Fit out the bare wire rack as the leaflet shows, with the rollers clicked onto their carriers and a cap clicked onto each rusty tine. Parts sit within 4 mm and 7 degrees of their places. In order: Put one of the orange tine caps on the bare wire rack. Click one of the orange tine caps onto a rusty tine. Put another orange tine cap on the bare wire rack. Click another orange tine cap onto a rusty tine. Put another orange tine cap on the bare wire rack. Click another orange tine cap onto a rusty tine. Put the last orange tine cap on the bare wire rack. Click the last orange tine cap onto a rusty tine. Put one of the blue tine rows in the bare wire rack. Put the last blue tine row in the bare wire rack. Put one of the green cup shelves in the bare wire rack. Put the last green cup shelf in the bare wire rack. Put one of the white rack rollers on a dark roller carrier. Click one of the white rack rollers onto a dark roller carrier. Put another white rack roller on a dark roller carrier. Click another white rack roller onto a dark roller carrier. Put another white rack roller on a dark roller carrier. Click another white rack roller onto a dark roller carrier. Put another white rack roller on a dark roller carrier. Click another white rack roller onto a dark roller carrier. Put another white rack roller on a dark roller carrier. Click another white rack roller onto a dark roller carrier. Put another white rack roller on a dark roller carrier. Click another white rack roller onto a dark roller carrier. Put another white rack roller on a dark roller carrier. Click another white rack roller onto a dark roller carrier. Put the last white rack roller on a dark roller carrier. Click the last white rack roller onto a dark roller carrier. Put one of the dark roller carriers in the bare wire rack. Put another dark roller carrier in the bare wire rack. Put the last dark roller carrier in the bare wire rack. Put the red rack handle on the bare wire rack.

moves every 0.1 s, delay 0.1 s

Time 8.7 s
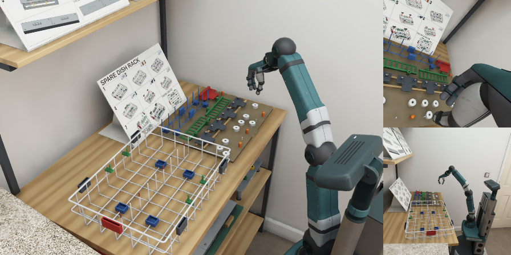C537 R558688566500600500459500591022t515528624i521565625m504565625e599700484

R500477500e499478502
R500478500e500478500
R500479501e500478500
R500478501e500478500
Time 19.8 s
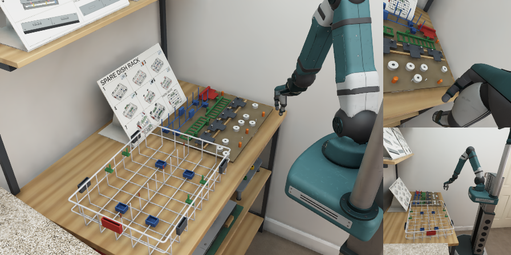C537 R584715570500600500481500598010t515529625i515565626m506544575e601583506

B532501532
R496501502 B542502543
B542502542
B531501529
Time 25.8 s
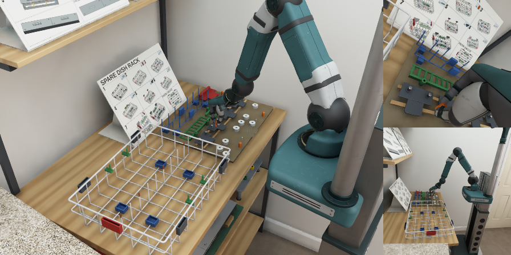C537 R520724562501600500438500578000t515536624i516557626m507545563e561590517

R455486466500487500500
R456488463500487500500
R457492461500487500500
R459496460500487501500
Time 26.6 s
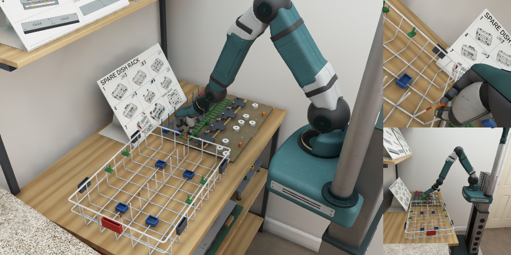C537 R491721537501600500416501555000t515536624i516557626m507545563e550588503

hold
hold
hold
R499501500500501501500
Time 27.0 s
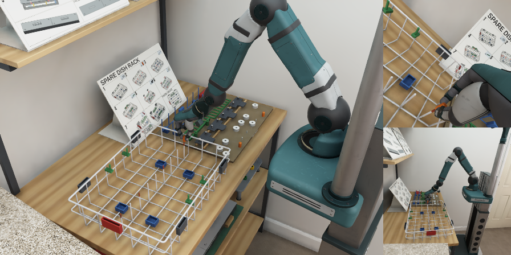C537 R491723536500600500416500554000t515536624i516557626m507545563e548590503

R498502500500502502500
R499502500500502502500
hold
hold
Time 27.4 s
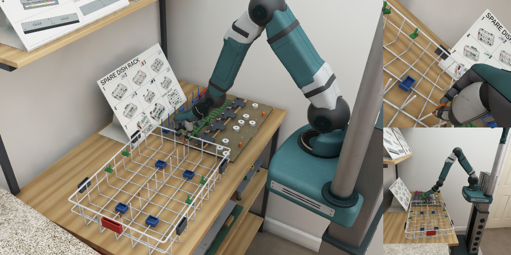C537 R490723536498600500417498556000t515536624i516557626m507545563e547591504

R500500500500500500500
hold
R500500501
R500500502501500500500
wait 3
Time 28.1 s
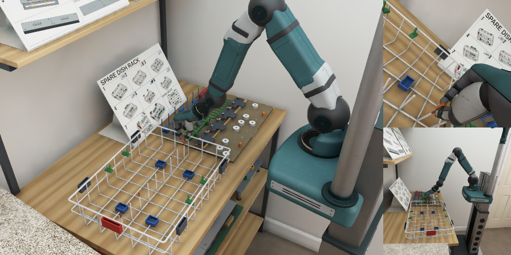C537 R490723536497600500417498556000t515536624i516557626m507545563e547591504

R501502501
R501504501
R500505501501500501500
R500504500
R501504500500500500500
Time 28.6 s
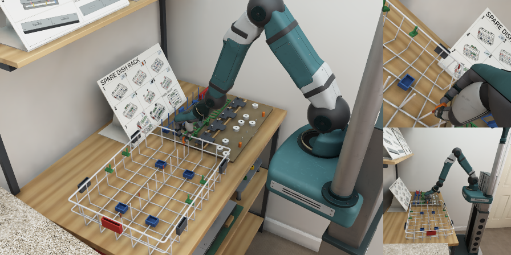C537 R490725537497600501417497556000t515536624i516557626m507545563e547592505

R500505500t502507498i501492497
Rt502504499i501494498m500500501
Rt501504499i501495498m500499503
Rt500505499m500499504
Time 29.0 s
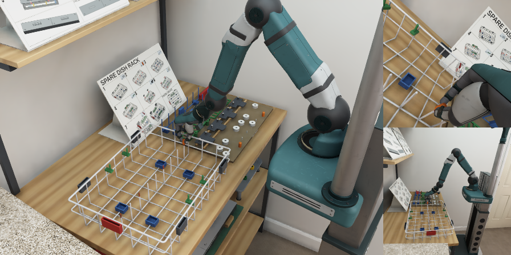C537 R490726537497600501417497556001t516535625i516557626m507545563e545593505

hold
hold
R500502500
R500504500
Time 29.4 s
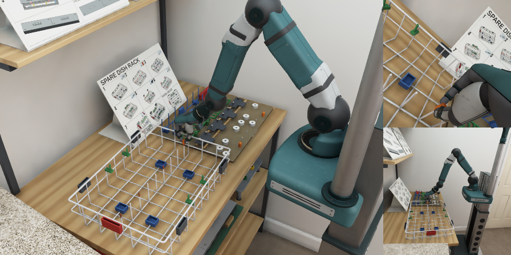C537 R490726537497600501417497556001t516535625i516557626m507544567e545593505

R500505500
R500504500
hold
hold
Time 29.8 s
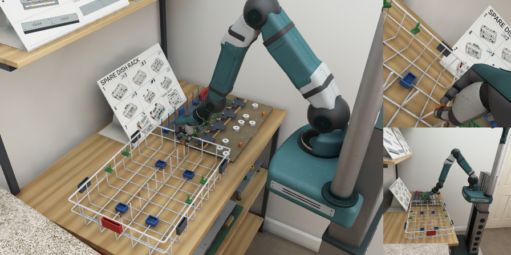C537 R490728537497600501417497556001t516535625i516557626m507544567e544594506

hold
Rt500503499i500497499
Rt500499500i500499500
Rt500498500i500502500
Rt500496500i500504500
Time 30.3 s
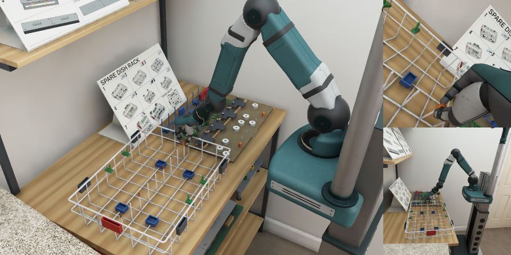C537 R490728537497600501417497556002t516534625i516558626m507544567e544594506

Rt500496500i499505500
Rm500500501
Rt500499500m500500502
Rm500501503
Rm500501503
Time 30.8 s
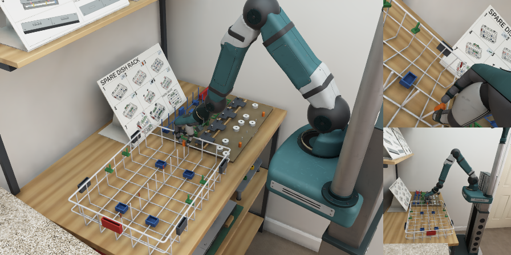C537 R490728537497600501417497556008t516530625i515563626m507544568e544594506

Rt499501499m500500502
Rm500500502
R500499500m499500502
R501495500501500501500
R502488499502500504500m500500502
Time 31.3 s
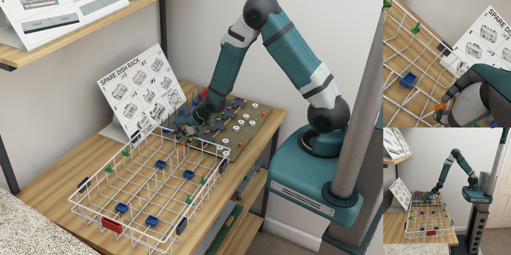C537 R490728537497600501417497556008t515531624i515563626m506545572e544594506

R502487499503500504500
R501492500m500499501
R500498500m500499501
hold
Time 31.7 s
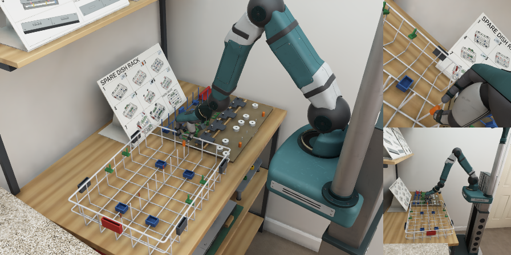C537 R491724536493600504417492555008t515531624i515563626m506544573e547591505

hold
Rt500504500i501493499
hold
Rt500504500i501494500
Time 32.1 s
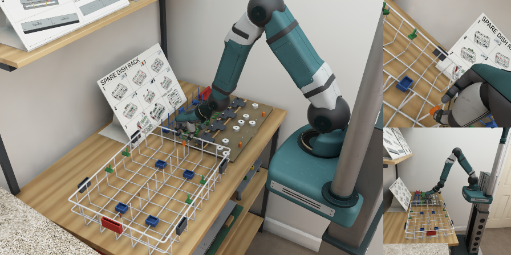C537 R491724536493600504417492555006t515532624i515562626m506544574e547591505

Rt500504500i500496500
Ri500496500
Rt500504500i501495500
Rt500504500
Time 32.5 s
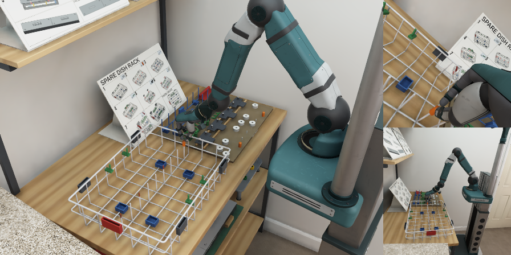C537 R491724536493600504417492555000t515537624i516555625m506544574e547591505

Rt500504500
Rt500504500
Rt500503499i500494498
Rt502514494i503483493m500500498
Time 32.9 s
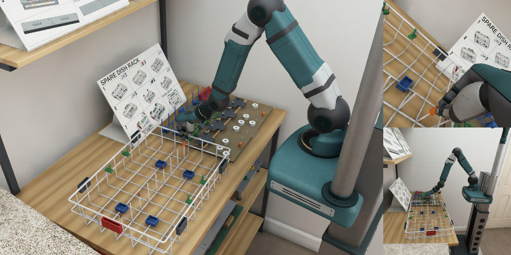C537 R491724536493600504417492555000t515540625i517552626m506544574e547591505

Rt501508497i502490496m500500497
R500501500t501504499i501496499m500500497
R500503500t501503499i501497499m500500497
R500504500t500503499m500500497
R500505500m500500497
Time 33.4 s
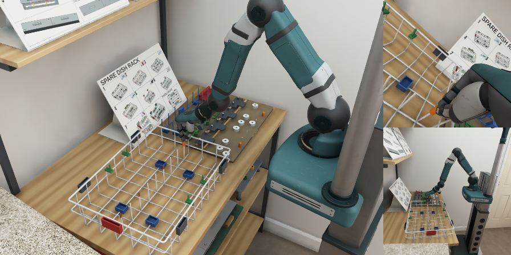C537 R491724536493600504417492555000t515540624i517551626m506544571e546592505

R500506500t500503499i500500499m500500499
R500507500m500500501
R501508500500500500500t501509498i501494498m500500502
Rt501509497
